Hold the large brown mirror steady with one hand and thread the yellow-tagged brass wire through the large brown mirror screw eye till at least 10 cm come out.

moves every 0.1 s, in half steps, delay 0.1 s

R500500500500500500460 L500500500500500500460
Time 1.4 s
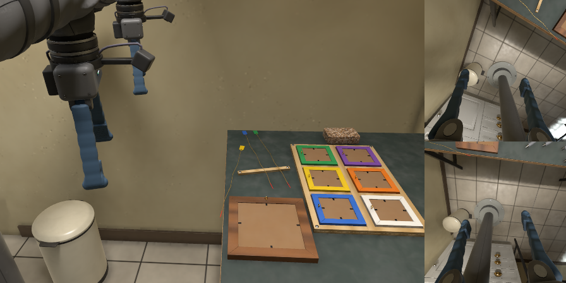C530 R453574362500600500521500402124e444514279 L451576457500600500521500402124e406528524

R512504503502500496460 L512504492500494500460
R530512506505500493460 L529512478500488500460
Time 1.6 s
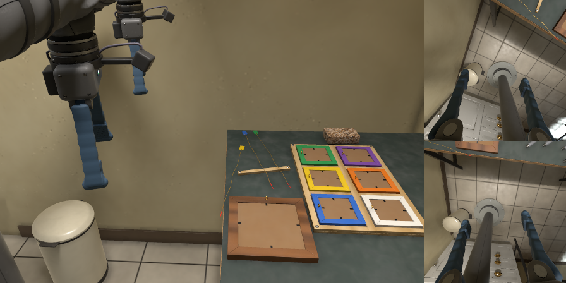C530 R453574362500600500521500402124e444514279 L451576457500600500521500402124e406528524

R559526514512500488500 L555526456500476500500
R585538521517500481500 L580538438500464500460
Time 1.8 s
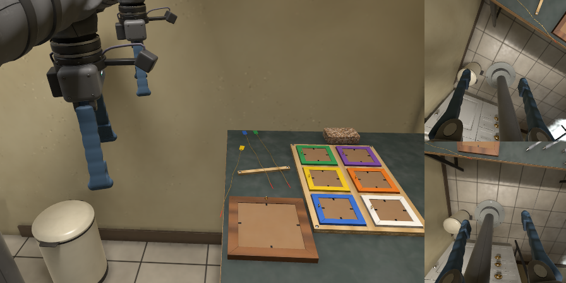C530 R456575363502600501521501402119e444515279 L454577455500600500525500403106e407528523

R602548526521500476460 L597548426500456500460
R608554526522500474460 L603554420500452500460
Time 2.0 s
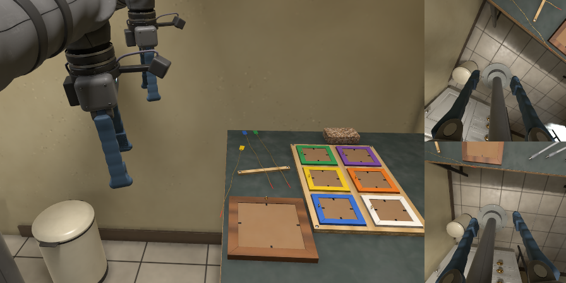C530 R461577364506600505521503402085e444517279 L459579451500600500532500405077e414530519

R610558527524500475460 L605558416501452498460
R610560527524500473460 L604562418501452498471e578548407
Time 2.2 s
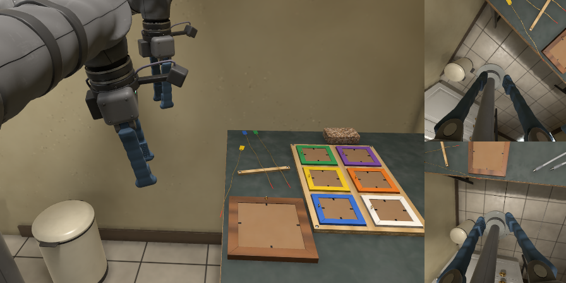C530 R473583367514598512522509403037e444521278 L470585443499600500548501412031e422532512

R606564526524500473470 L603566420499452497500
R605568525523500471500 L603572422499452497500
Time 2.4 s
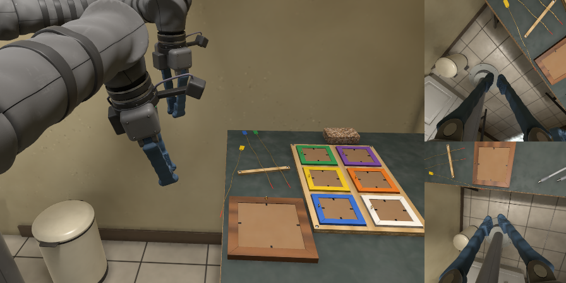C530 R482588369521596519522514404002e444526277 L479590436498600500560501420009e429536504

R598574524523500471500 L599578425500450496500
R595580523523500471500 L596584428502450496500
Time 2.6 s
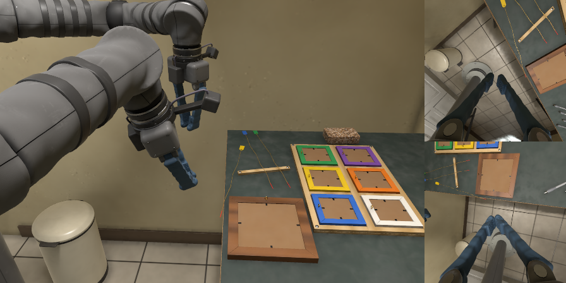C530 R489592371526594523523517404000e444532277 L485594431498600500568501427009e435540495

R586586521524500473500 L588594431500452496500
R578594520524500473500e479600498 L581604437499452497500
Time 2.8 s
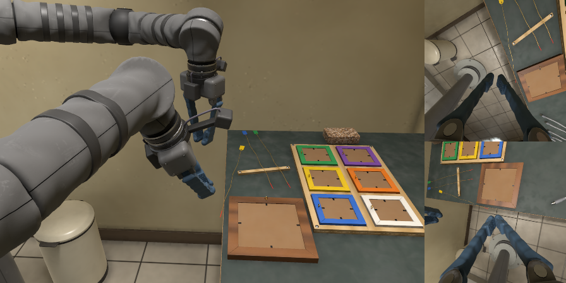C530 R499601374535589531525523406000e443539277 L496603423498600500581501441009e439544486

R563600516522502474500 L568612446499456497500e519554408
R547602511518502477500 L555616458499464497500
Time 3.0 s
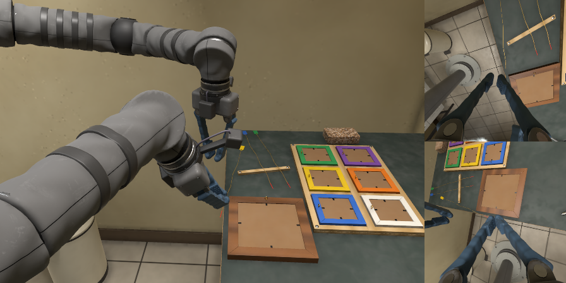C530 R505609375540584536527527408000e442546277 L502612418498600500588501452009e442549477

R529590508513500484500 L538604473502474496500e504538443
R517568505509500489500 L521580485500484496500e500530465
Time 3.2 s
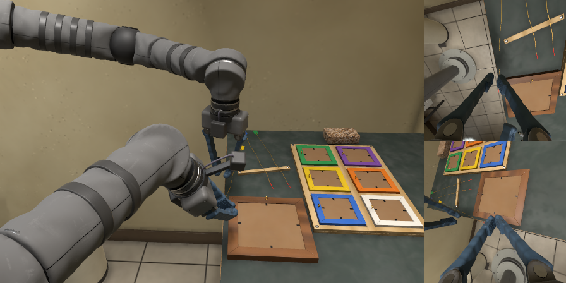C530 R509618376546580540528530409000e440554277 L507622414498600500592502462009e444553469

R507542503 L510550496
L504526500499496497500
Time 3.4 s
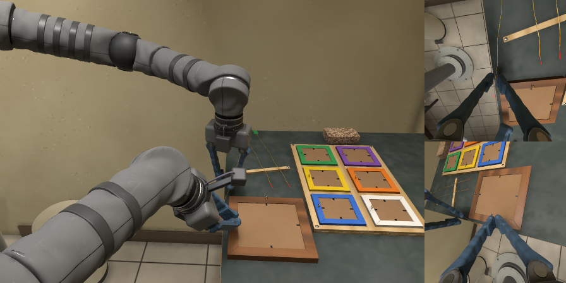C530 R510622376547578542529531409000e439559277 L508627413499600500594501465009e444556465

hold
R500502500
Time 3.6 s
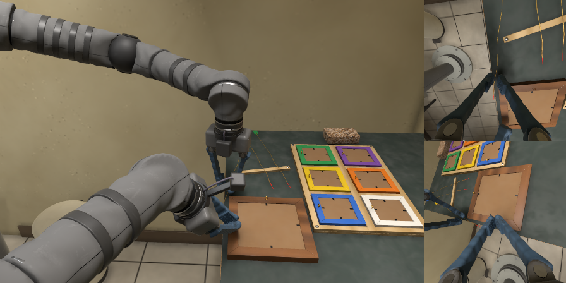C530 R511624377548577542529531410000e438561278 L509630413499600500594501467009e444557465

hold
hold
R503508503 L500504504501498498500
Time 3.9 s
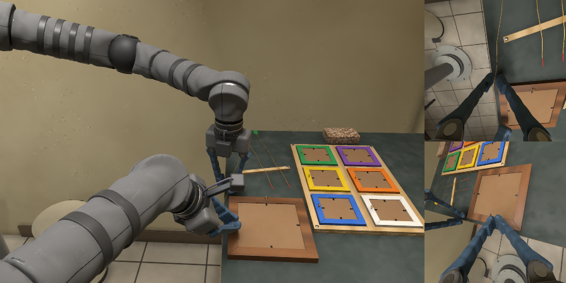C530 R511625377548577542529531410000e438561278 L509630413500600500594500467009e444557465

R507514509 L500510506501496498500
R508518512 L500516506
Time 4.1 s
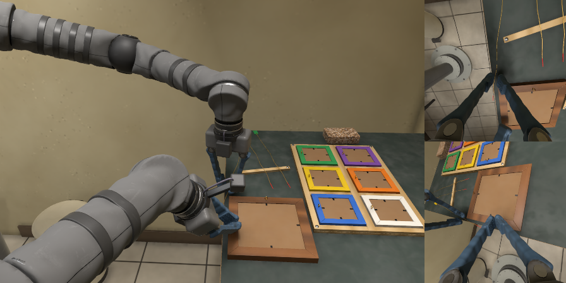C530 R511625377548577542529532410000e438561278 L509631413500600500595500468009e444557465

R511518511 L500518504
R508516506
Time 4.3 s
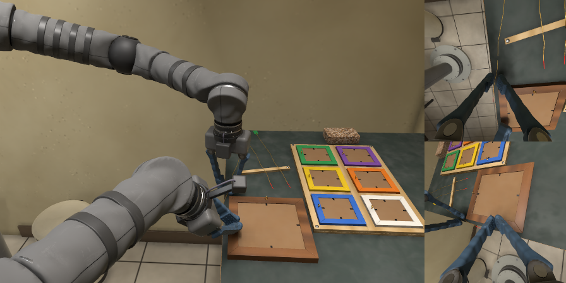C530 R512627378548577542529532410000e438562279 L509632414500600500595500469009e443558465

R505514504
R501510503 L500502500
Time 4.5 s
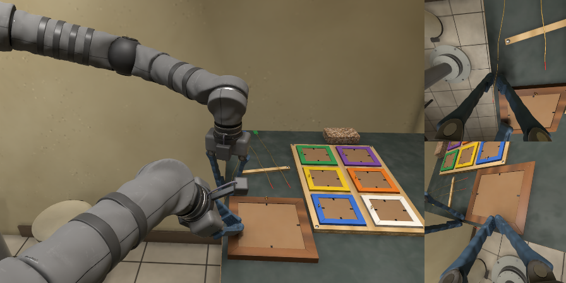C530 R512628378548577542529532410000e439563280 L509633414500600500595500469009e443559465

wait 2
L500506500
L500510500501498503491
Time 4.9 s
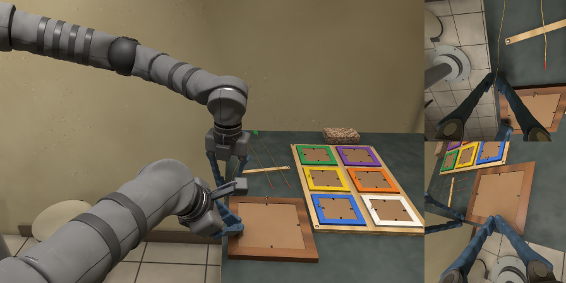C530 R512628378549577542529531410000e439563280 L509633414501600500595500469009e443559465

hold
hold
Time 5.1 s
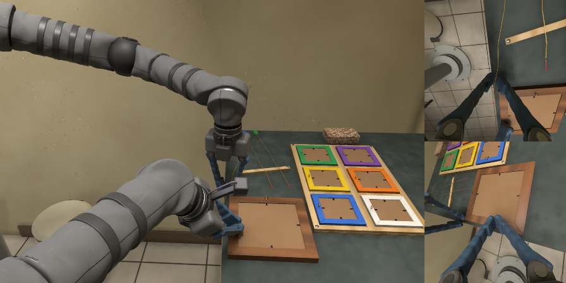C530 R512628378549577542529531410000e439563280 L509634414500600500595500469008e443559465

L500508500500500500500
hold
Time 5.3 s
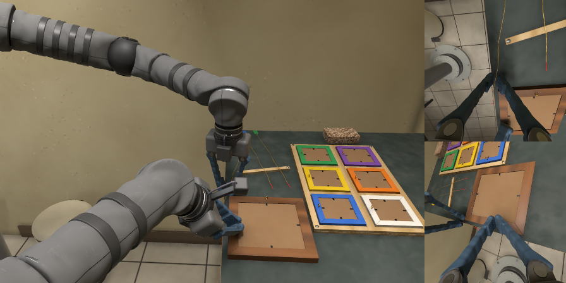C530 R512628378549577542529531410000e439563280 L509634414500600500595500469007e443559464

hold
hold
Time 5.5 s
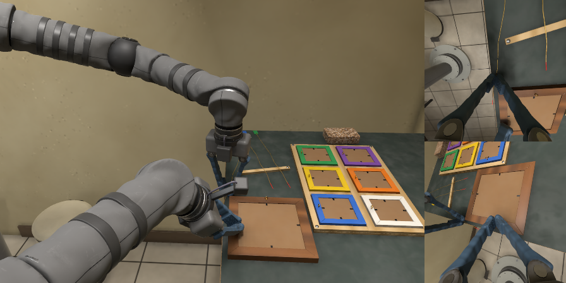C530 R512628378549577542529531410000e439563280 L509634414500600500595500469000e443559464

L492506503500506500500
L482506506499512502500
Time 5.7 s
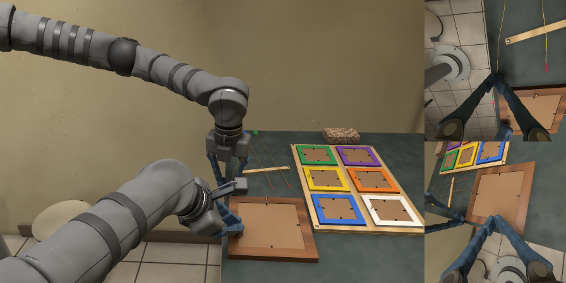C530 R512628378549577542529531410000e439563280 L509634414500600500595500469000e443559464

L469506511499520502500
L460506513501524503500
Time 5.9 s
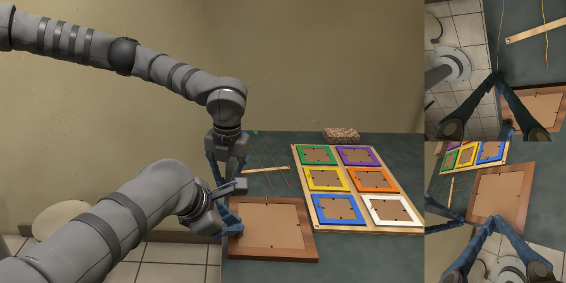C530 R512628378548577542529531410000e439563280 L508634414501600500594499467000e443559466

L461504514501524503500
L467504512501518503510
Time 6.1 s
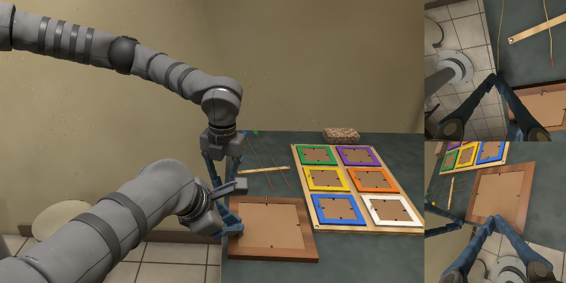C530 R512628378548577542529531410000e439563280 L505634415500600500591500459000e442559469

L480502507499512502500
hold
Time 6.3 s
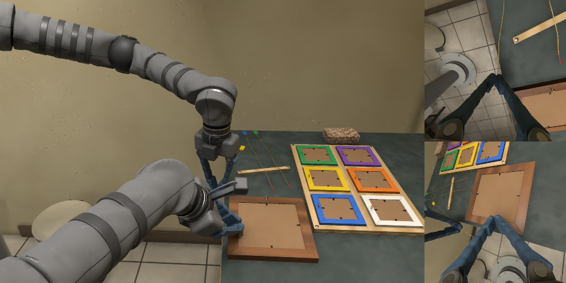C530 R512628378548577542529531410000e439563280 L502635416500600500589500454000e441559472

hold
L502500501
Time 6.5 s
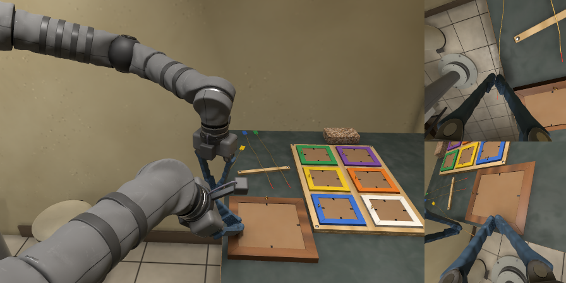C530 R512628378548577542529531410000e439563280 L501634416500600500588500453008e441559473

hold
L502500501
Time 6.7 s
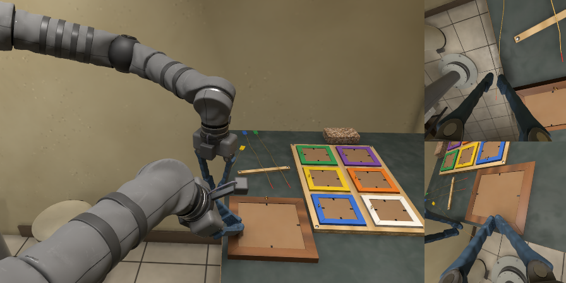C530 R512628378548577542529531410000e439563280 L501634416500600500588500452010e441559473

hold
hold
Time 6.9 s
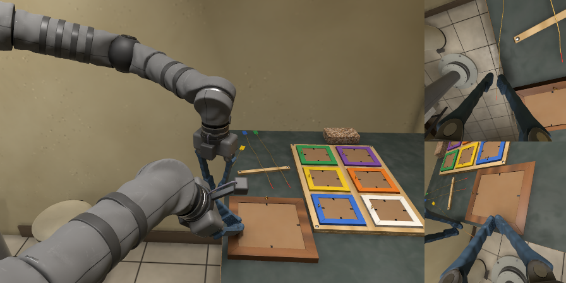C530 R512628379548577542529531410000e439563280 L501634416499600500588500453010e441559473

L501502498500498489500
L500504494500498478500
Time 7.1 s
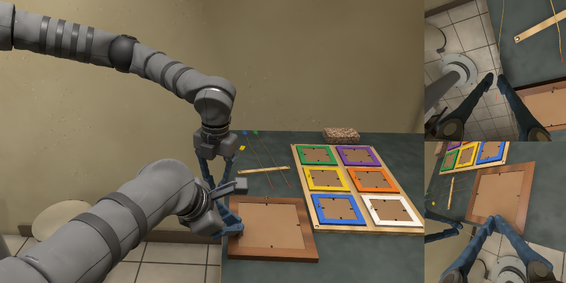C530 R512628379548577542529531410000e439563280 L501634416500600500588500453010e441559473

L499506491499498467500
L500506489499498462500e476512546
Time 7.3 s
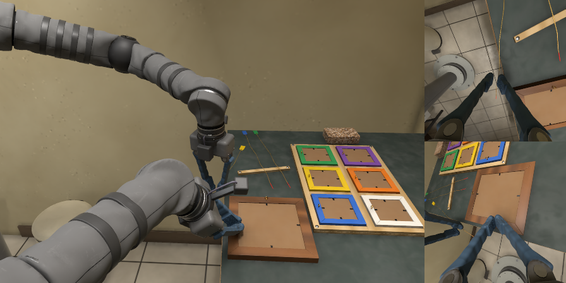C530 R512628379548577542529531410000e439563280 L501635416504600500588496453010e440560475

L502510490497498462500e479504543
L504512491498500464500e485496535
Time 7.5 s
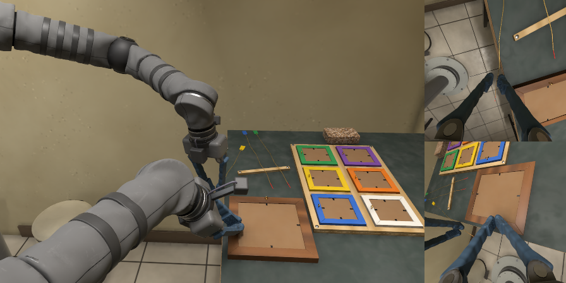C530 R512628379548577542529531410000e439563280 L501635415518598500587484454010e438562479

L505510493498500473500e491494527
L503508497497500481500e495494517
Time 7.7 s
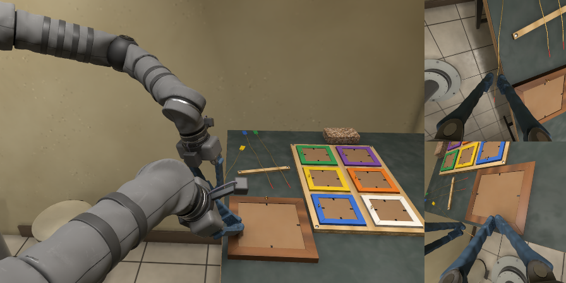C530 R512628379548577542529531410000e439563280 L501636414528596500585475454010e436562482

hold
L502504501
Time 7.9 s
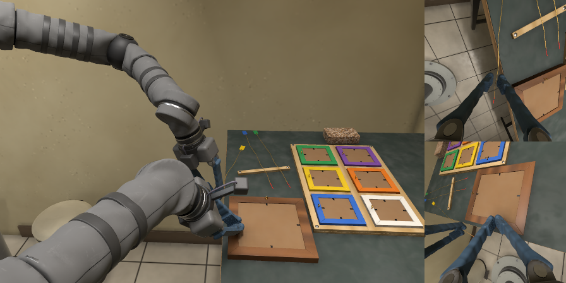C530 R512628379549577542529531410000e439563280 L502637414532595499584471454010e436561483

hold
L502502501500500500490
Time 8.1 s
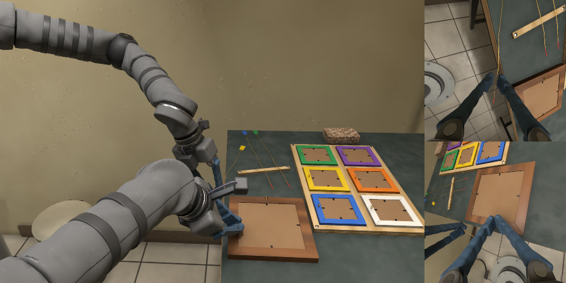C530 R512628379549577542529531410000e439563280 L502637414534594499583469454010e436561484

hold
hold
hold
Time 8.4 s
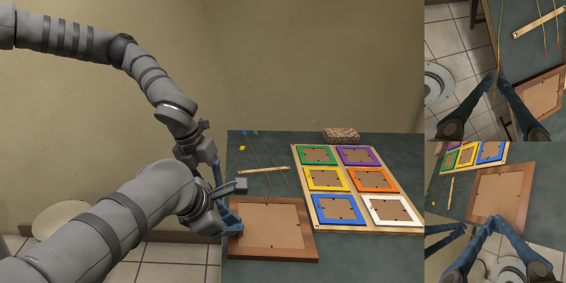C530 R512628379549577542529531410000e439563280 L502637414534594499583469454010e436561484

hold
hold
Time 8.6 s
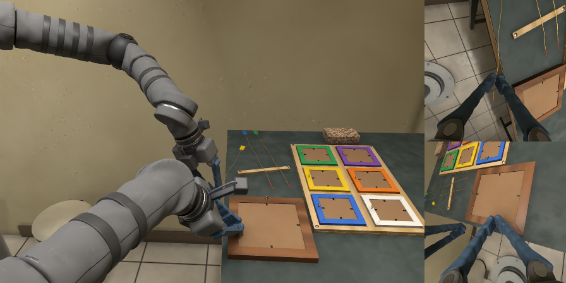C530 R512628379549577542529531410000e439563280 L502637414534594499583469454002e436561484

L500498500
L502488501495498502500
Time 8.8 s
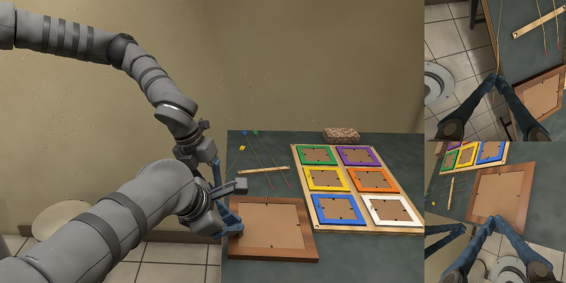C530 R512628379549577542529531410000e439563280 L502637414534594499583469454000e436561484

L504474502487496505500
L514456504477492508500
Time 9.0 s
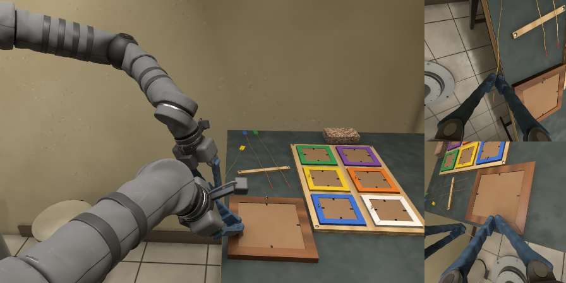C530 R512628379549577542529531410000e439563280 L502637414534594498584469455000e436561484

L523446508470488509500
L539454516475478507500
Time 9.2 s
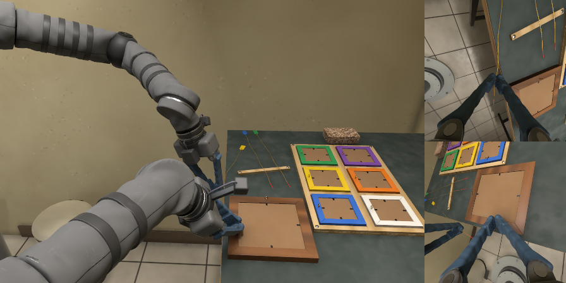C530 R512628379549577542529531410000e439563280 L502634414533594495585469457000e435560486

L553472524485468505500
L566488528495462502500
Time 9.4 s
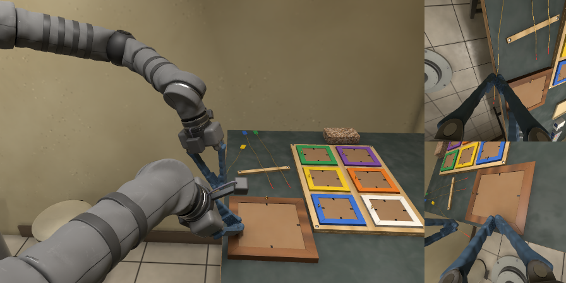C530 R512628379549577542529531410000e439563280 L505629415530594487588467465000e434559489

L573496533500460500500
L575498534500460500500
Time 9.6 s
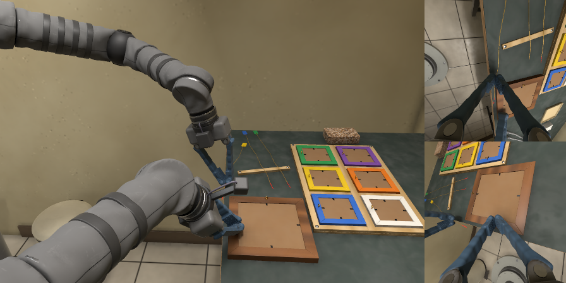C530 R512628379549577542529531410000e439563280 L510627417530595488591468476000e435559487

L570500534501462498500
L565508532501468498500
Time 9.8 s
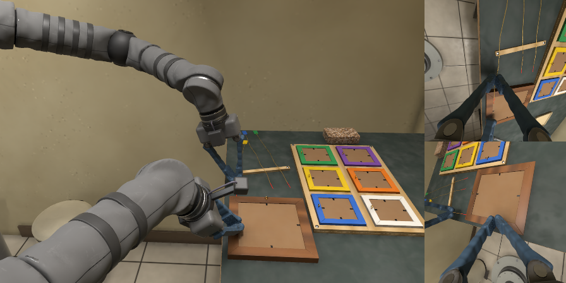C530 R512628379549577542529531410000e439563280 L517627420531595492594468487000e437558484

L558516527501476498500
L547518522500484500500
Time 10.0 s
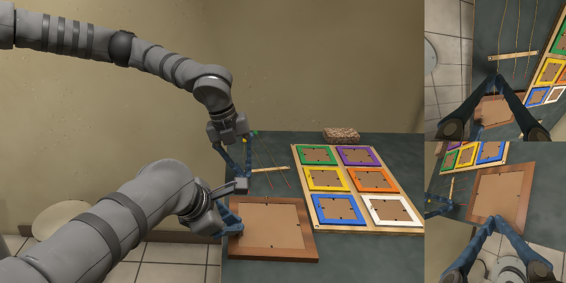C530 R512628379549577542529531410000e439563280 L522627423532595495595468496000e438558481

L533514514500490500500
L518508508
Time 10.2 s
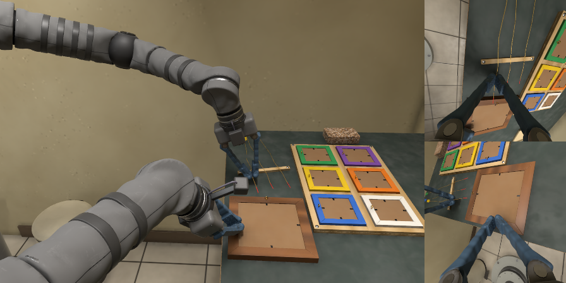C530 R512628379549577542529531410000e439563280 L527629425532595497595468502000e440558477

L507504503501498498500
hold
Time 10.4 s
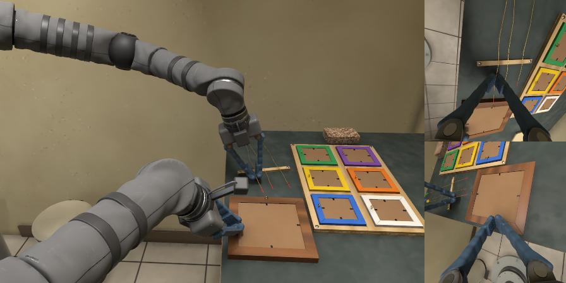C530 R512628379549577542529531410000e439563280 L529630426532595497595468504000e440558476

hold
hold
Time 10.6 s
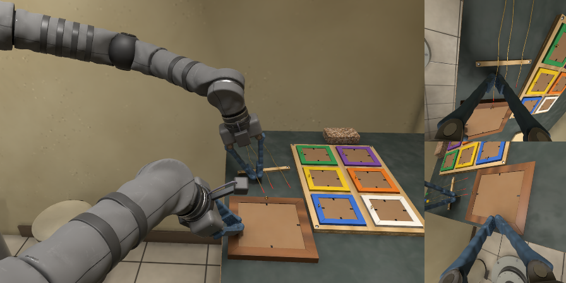C530 R512628379549577542529531410000e439563280 L529630426533595498595468504000e440559476

hold
hold
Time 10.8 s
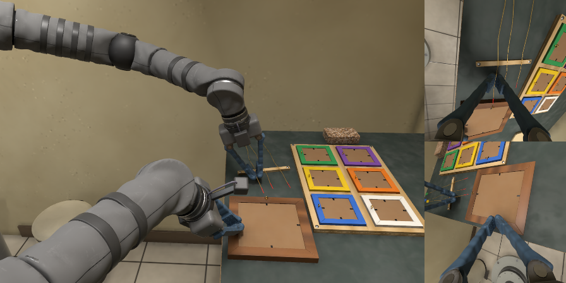C530 R512628379549577542529531410000e439563280 L529630426533594498594467504000e440559476

hold
hold
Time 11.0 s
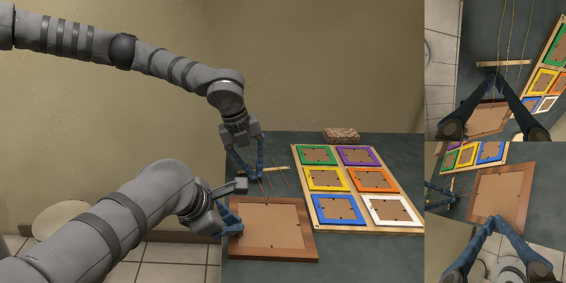C530 R512628379549577542529531410000e439563280 L529630426533594498594467504000e440559476

hold
hold
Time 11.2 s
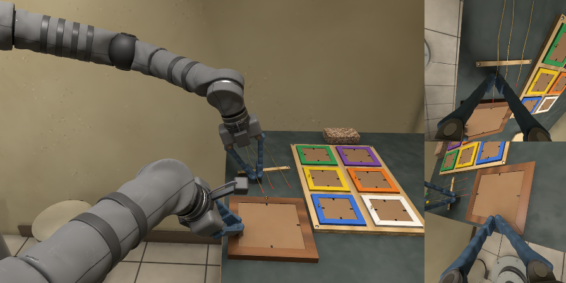C530 R512628379549577542529531410000e439563280 L529630426533594498594467504000e440559476

hold
hold
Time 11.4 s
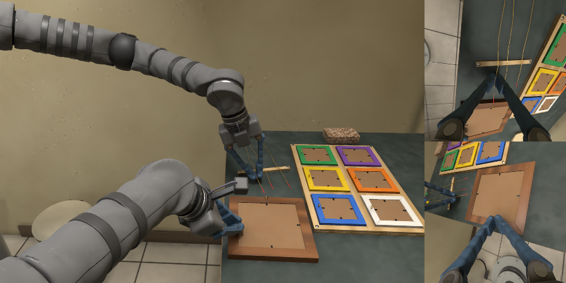C530 R512628379549577542529531410000e439563280 L529630426533594498594467504000e440559476

hold
hold
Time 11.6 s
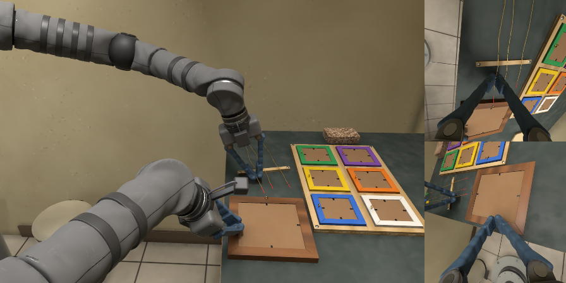C530 R512628379549577542529531410000e439563280 L529630426533594498594467504000e440559476

hold
hold
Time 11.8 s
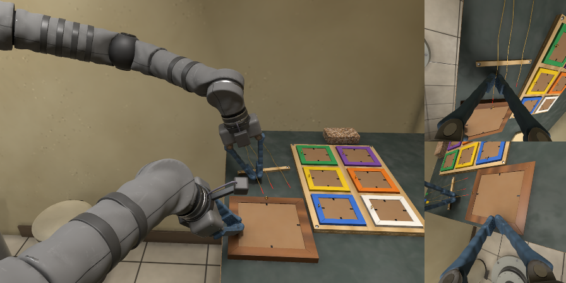C530 R512628379549577542529531410000e439563280 L529630426533594498594467504000e440559476

hold
hold
